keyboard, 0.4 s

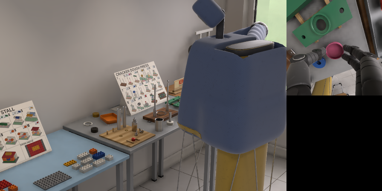R 343 1033 2937, 0 100 -1, 94 0 33, 49, tips 0 -37 176, 15 35 178, -15 35 178. Base. Camera 1815, 0 32 95, 100 0 0

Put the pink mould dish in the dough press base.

> a41 r44 s73 e4 x15
